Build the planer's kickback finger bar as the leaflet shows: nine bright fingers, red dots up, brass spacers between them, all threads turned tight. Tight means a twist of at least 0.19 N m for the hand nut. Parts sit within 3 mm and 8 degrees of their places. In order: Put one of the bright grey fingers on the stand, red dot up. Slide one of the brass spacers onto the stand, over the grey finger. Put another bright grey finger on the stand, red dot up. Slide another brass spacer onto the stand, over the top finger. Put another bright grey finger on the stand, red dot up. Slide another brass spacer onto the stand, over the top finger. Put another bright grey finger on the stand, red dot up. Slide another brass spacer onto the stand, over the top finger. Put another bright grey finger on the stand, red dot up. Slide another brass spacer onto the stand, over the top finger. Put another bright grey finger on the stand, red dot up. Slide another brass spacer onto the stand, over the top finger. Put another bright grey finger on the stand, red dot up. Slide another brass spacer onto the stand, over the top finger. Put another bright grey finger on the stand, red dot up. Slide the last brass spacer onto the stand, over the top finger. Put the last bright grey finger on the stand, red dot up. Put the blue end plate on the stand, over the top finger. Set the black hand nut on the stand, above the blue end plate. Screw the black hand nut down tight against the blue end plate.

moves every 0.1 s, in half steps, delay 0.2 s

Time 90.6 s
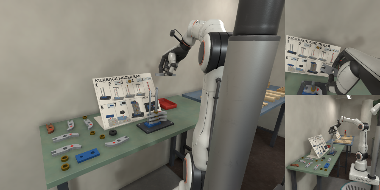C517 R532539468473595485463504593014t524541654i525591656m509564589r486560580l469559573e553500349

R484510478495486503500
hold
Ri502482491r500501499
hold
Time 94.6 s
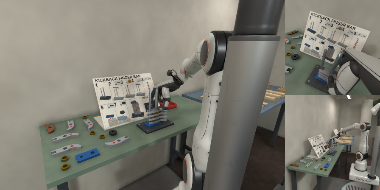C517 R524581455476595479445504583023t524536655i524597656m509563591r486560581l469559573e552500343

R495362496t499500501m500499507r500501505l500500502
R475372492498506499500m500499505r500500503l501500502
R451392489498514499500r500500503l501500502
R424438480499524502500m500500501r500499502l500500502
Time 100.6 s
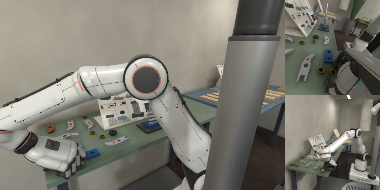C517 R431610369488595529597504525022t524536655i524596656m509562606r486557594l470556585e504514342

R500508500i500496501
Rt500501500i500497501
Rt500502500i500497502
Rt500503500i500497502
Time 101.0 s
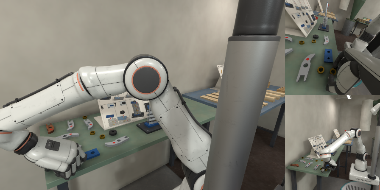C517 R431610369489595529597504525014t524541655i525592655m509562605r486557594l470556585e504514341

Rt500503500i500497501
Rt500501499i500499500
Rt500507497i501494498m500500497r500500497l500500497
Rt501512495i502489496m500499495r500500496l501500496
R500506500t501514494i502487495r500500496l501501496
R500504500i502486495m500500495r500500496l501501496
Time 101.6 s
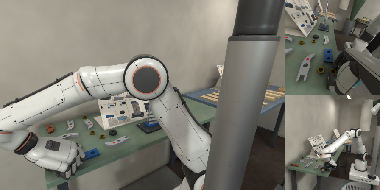C517 R431610369488595529597504524010t525544654i525589655m509562605r486557593l470556584e504514341

R500492500m500500495r500500496
R500476500m500500496r500501496l500501497
R503452503499498502500t501512496i502488495m500500496r500501496l500501497
R511430512499494502500t501507498i502492497m500500496r499501496l500501497
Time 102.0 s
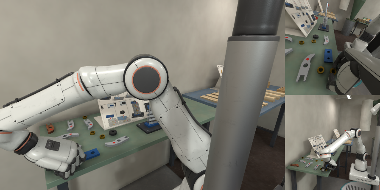C517 R431610369489595529597504525008t525545654i525588655m509561598r486557588l470557579e504514341

R528416536499484502500t500506498i501494497m500500496r499501496l500501497
R547412563500474500500t500507497i501492496m500501496l500501497
R563414585502466501500t501509496i501491495r500502498l500501498
R572422596503460499500t501511496i502489495m500502498
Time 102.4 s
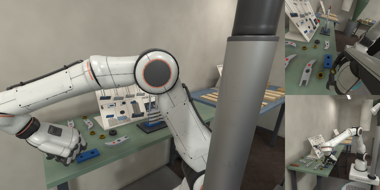C517 R433597372485595527595506531008t525545654i525588656m509561592r486558582l469558574e513509342

R576430599503460499500t501512495i502488494r500502499
R576430599503460499500t502514494i503486493
R577428600503458499500
R577426602504458499500t502515494i503485493r499501499
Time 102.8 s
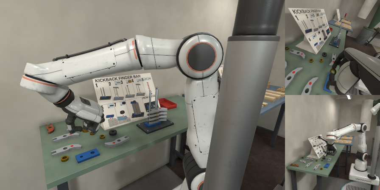C517 R447580391478595521582507557009t525545654i525588656m509563589r486560580l469559572e538501345

R577426602504458499500t501515494
R576430599504460499500
R575434595506462500500
R572442584506466500500
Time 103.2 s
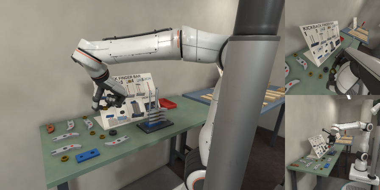C517 R462565412472595512560507580009t525545654i526588656m509564589r485561579l469559572e562501340

R573448575504466499500
R576454572504466499500
R577460568506468500500
R579464563506470500500
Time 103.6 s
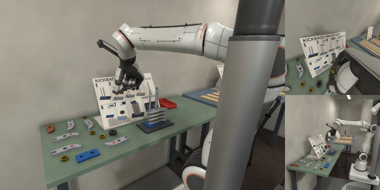C517 R478552431469595504534507594009t525545654i526588656m509564589r485561579l469559572e569503329

R579470554504472499500
R580476551504472499500
R582484545502474501500
R585486542502474501500
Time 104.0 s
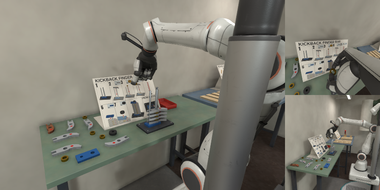C517 R492546442469595498513506599009t525545654i526588656m509564589r485561579l469559572e563503322

R587492536503472499500
R589498530503474499500
R582500526503478499500
R562502517500484500500
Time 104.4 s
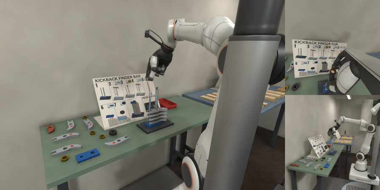C517 R512542452470595491489506599009t524545654i526588656m509564589r485561579l469559572e554502325

R537502508500490500500
R518502504501496498500
hold
Rt502513495i502486493
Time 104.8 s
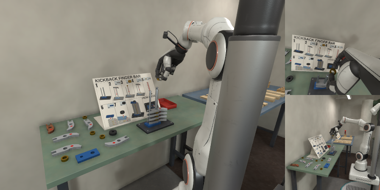C517 R526542456470595487476505597009t524545654i526588656m509564589r485561579l469559572e551501331

Rt502509497i501490495m500501499
Rt502506499i501493497
Rt501506498i501493497
R499500497
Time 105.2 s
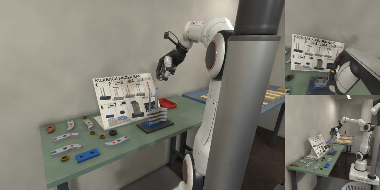C517 R527542456471595488475505597010t525545654i525588656m509564589r485561579l469559572e551501332

Rm500500501
hold
hold
R489514496
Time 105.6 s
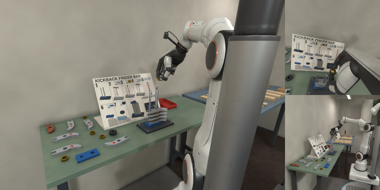C517 R526543456471595488476505597010t526544655i525588656m509565589r485561579l469559572e551501331

R477530495
R479538493501500498500
R490538497t500508497i502491496
R498534499t500510497i502490495
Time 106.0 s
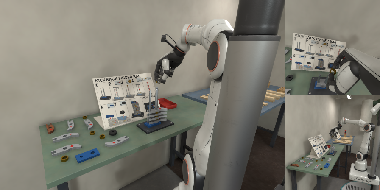C517 R523547455472595488475505597010t526544655i525588656m509565589r485561579l469559572e551501330

R500530500t500509497i501491496
R501528498t500507498i501492497m500500499
R503528499t500506498i501493497
R502534501
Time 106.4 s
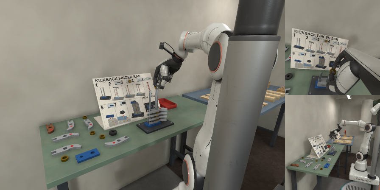C517 R523554455472595488476505597010t525545655i525588656m509565589r485561579l469559572e552501329

R500544500m500500501
R500568500
R502586501t501508497i502492496
R502590501t501510496i502490495
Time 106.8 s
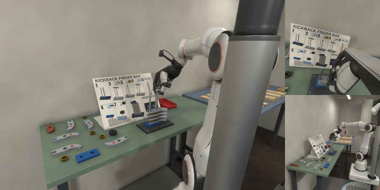C517 R523564455472595488475505597010t525544655i525587656m509565589r485561579l469559572e551501328

R502578501t501512496i502489495
R502558501t501513495i502487494
R502534501t501515494i503486493
R502514501t501516494
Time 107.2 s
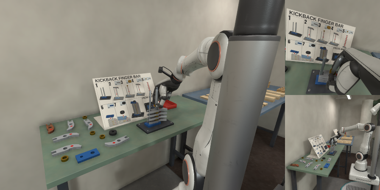C517 R523582455472595487475506597010t526544655i525587656m509565589r485561579l469559572e552501330

R500504500
Rt500514495i501487493
Rt501515494i502485492
Rt500512496i501489495
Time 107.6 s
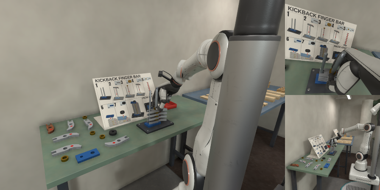C517 R523585455472595488476505597010t526544655i526587656m509565589r485561579l469559572e552501331

R502500501t500504499i501496499
Rt500499500i501500500
R502500501t500499500i501501500
R504498501t500499500i500502500
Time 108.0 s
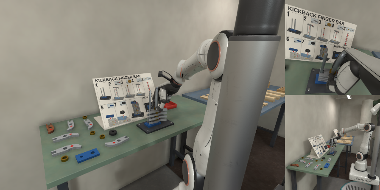C517 R523585455472595488476505597011t526544655i526587656m509565589r485561579l469559572e552501331

Rt500498500i500503500
R502494501t499494501i499507500m500499502r500499502l500499502
R504474501t498490501i498510500m500499508
R506448500t498493500m500499508r500497508l501497507
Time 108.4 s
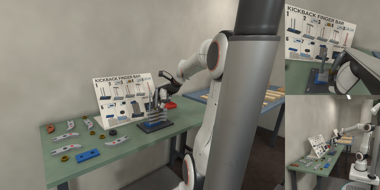C517 R523584455472595488476505597015t526541655i526590656m509565589r485561579l469559572e551501331

R504418499t499498499m500500509r500498506l501499504
R502392501i499501500m500499507l501498507
R500374500m500499506r500500503l501499506
R497372497t500500499
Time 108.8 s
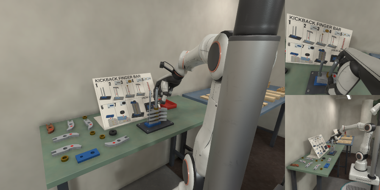C517 R524571455472595488476505597026t524533655i524599656m509563600r486558587l469557578e551501329

R474384490500506500500m500500502r500500503
R449410484499514502500r500500503l501500501
R424456476497520501500r500500503
R412498472497524501500
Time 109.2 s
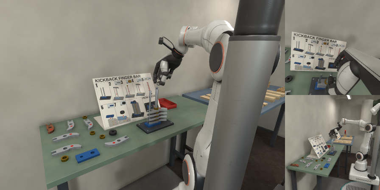C517 R521546454472595490480504598026t524534654i523599656m509562605r486558591l469555584e552501328

R409518469499524502500r500499502
R411518470499524502500
R412516472499524502500
R412518472499524502500
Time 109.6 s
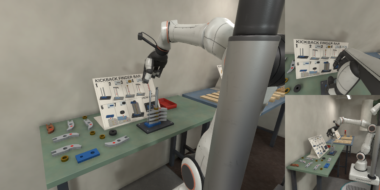C517 R502545448470595494498505600026t524534654i523599656m509562605r486557594l470555585e558503323

R407520470499526502500
R403522469499528502500
R393526468499530502500
R381528465499532504500
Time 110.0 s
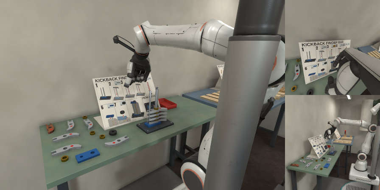C517 R482549442470595501517505598026t524534654i523599656m509562605r486557594l470555585e564502327

R376530467499534504500
R377534472497534501500
R378540476497534501500
R382542482497534503500
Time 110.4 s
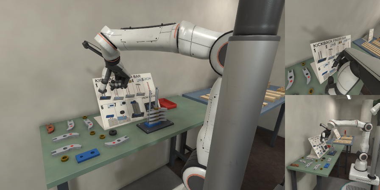C517 R456555435470595510542504591026t524534654i523599656m509562605r486557594l470555585e557500340

R389544492497532503500
R397546501497530501500
R408550511499528502500
R416554520499526504500
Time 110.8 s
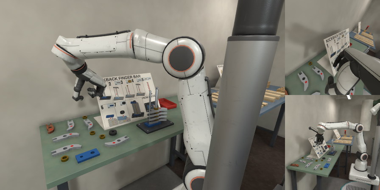C517 R431564432473595517564504577026t524534654i523599656m509562605r486557594l470555585e530503353

R425554526499524504500
R432554531499522502500
R442552532499520502500
R445550533499518504500
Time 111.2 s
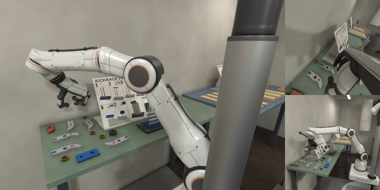C517 R412575436477595522578504562026t524534654i523599656m509562605r486557594l470555585e504516361

R452564531499516504500
R460584527499514502500
R473582519501508503500
R488558511501502503500
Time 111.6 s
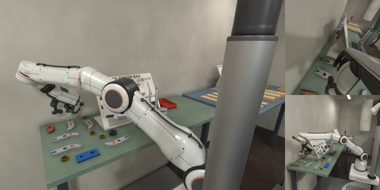C517 R401589442480595525586505551026t524534654i523599656m509562605r486557594l470555585e486535368

R499524502
hold
hold
hold
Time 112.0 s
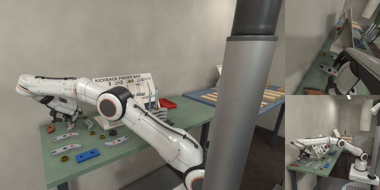C517 R398600444480595526587505548026t524534654i523599656m509562605r486557594l470555585e481543371

hold
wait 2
R504496501
hold
R504496499
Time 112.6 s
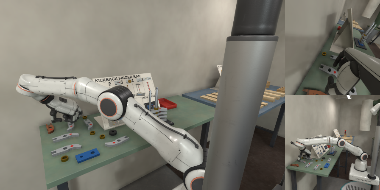C517 R398600444480594526587505549026t524534654i523599656m509562605r486557594l470555585e481542371

hold
hold
R509514518
R515528532
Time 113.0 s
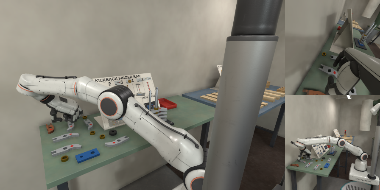C517 R398599444480594526587505549026t524534654i523599656m509562605r486557594l470555585e481542371

R514540530500498500500
R508542513
R505534504
R502522501
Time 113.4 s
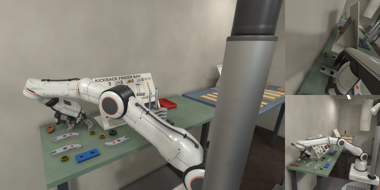C517 R400607450480595525587505550026t524534654i523599656m509562605r486557594l470555585e482542373

R502510501
R503508499
hold
Ri499502502
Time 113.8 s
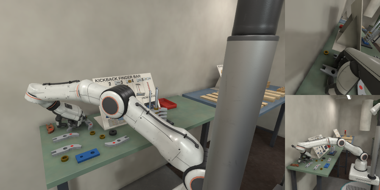C517 R401610450480594526587505550025t524534654i524598655m509562605r486557594l470555585e482542373

Rt500504500i500499502
Rt500506500i500497502
hold
Rt500499500i500497501
Ri500497501
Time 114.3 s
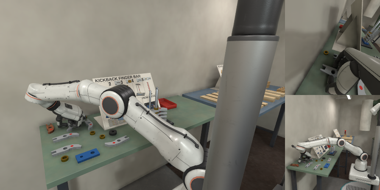C517 R401610450480594526587505550020t524538655i524596655m509562605r486557594l470555585e482542373

Ri500497501
Ri500497501
Ri500497501
Ri500500501
Rt500506499i500498500m500500499r500501499l500500499
Rt501513497i501492498m500500496r500500496l500501497
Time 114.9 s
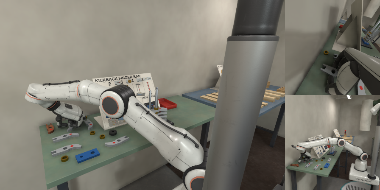C517 R401610450480594526587505550019t524536655i525591655m509562605r486557594l470555585e482542373

Rt501518494i502486494m500499495r500500496l501501496
R501502498t502517494i503485494m500500495r500500496l501501496
R501492498t502517494i503484493m500500495r500500496l501501496
R501478498i503483493m500500496r500501496
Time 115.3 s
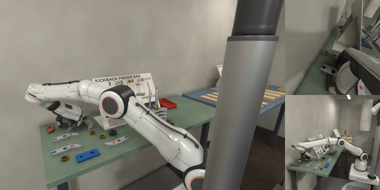C517 R401610450480594526587505550014t524541654i525591655m509562601r486557591l470556582e482542373

R503456499t501514495i502484493m500500496r500501496l500501497
R506436495499498502500t501515494i503483492m500500496r500501496l500501497
R516414484499492502500t501516494m500500496r500501496l500501497
R527400473500486500500m500500496r500501496l500501497
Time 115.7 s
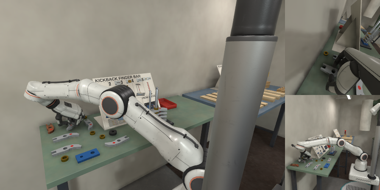C517 R400607450480595526587505550013t525541654i525591656m509562596r486558586l470558577e483541373

R537398463500480500500m500501497r499501497l500501497
R541408456500478500500
R547408450500474500500m500502499r499502499
R553400445501470498500
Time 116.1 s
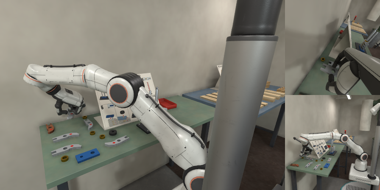C517 R404589446477594524582506556013t525542654i525591656m509562591r486558581l469559573e492528368

R560394443501468498500
R564392443500468500500
R571396449498466499500
R578402458499462497500
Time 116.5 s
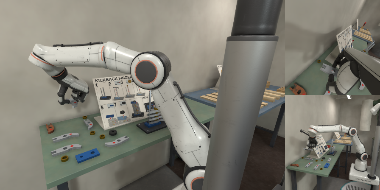C517 R415566433472594518566505575014t525542654i525591656m509564589r485560580l469559572e512511358

R593410471499460497500
R603422484500458500500
R609438499500458500500
R620450513500458500500
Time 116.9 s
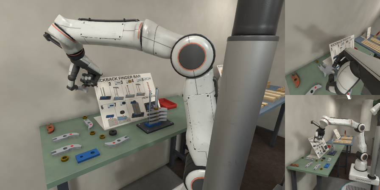C517 R432545423468594509542505591014t525542654i525591656m509564589r485560580l469559572e538501349

R624466527500460500500
R614482536500464500500
R606494542501468498500
R599502544503472499500
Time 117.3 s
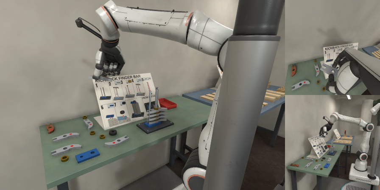C517 R457535425466594498511506599014t525542654i525591656m509564589r485560580l469559572e562501336

R598508548503474499500i503482491r500501499
R594510549503474499500
R588510547503476499500
R589510545503476497500
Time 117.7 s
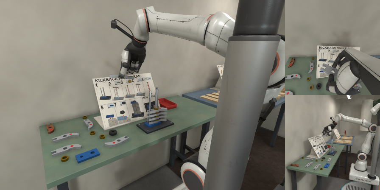C517 R479536434468594490487506599014t525542654i525591656m509564589r485560580l469559572e564503325

R591512545501476496500
R592512548501474498500
R595514551501472498500
R597514552501472498500
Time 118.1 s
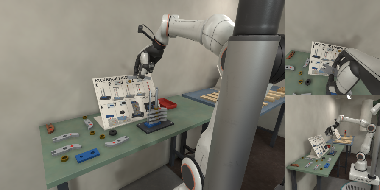C517 R498538444470594485468505595014t525542654i525591656m509564589r486561579l469559572e556502326

R590512547501474498500
R567508534501480498500
R544506520499488497500
R520502509499494497500
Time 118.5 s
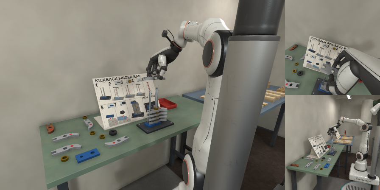C517 R519541455474594480449504586014t525542654i525591656m509564589r486561579l469559572e552500340

hold
hold
hold
hold
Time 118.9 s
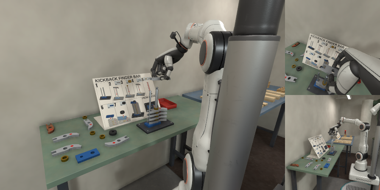C517 R525542457476594478444505583014t525542654i525591656m509564589r486561579l469559572e552500346

hold
R499500497
hold
hold
R500498500
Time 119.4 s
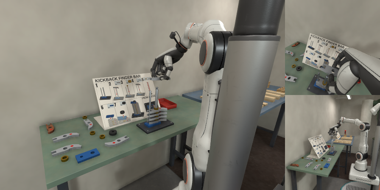C517 R525542457476594478445505583014t525542654i525591656m509564589r486561579l469559572e552500346

hold
R501498498500498500500
R497508491
R491524482502496501500
R490534480502496501500
R495536488
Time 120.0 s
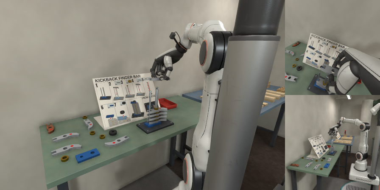C517 R524543457476595478444505583014t525542654i525591656m509564589r486561579l469559572e552500345

R499534496
R501528498t500515495i503482490
R501526498
R500526500
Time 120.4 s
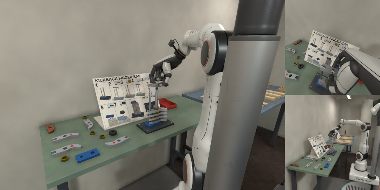C517 R523551454476595478442505582014t525542654i525591656m509564589r486561579l469559572e552500342

R500528500
R503534499
R502552501
R502574501
